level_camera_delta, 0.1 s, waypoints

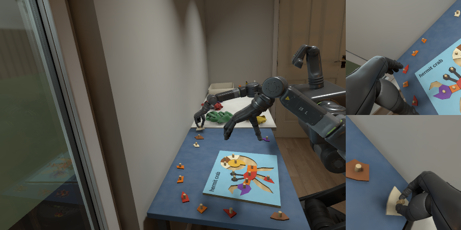R 142 598 1520, 0 100 0, -100 0 0, 1, tips 15 35 124, 16 57 126, 7 44 65, -10 42 58, -21 40 53. L 233 357 752, 0 100 0, 89 0 -45, 96, tips 15 12 123, 21 -106 124, 4 -106 125, -13 -107 122, -28 -104 102. Base. Camera 639, -3 30 95, 99 11 0

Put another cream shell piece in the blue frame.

R510480470500501500499t501508498i501492497m500500501r500500500l501500500 L500500500500499500500 B500501500
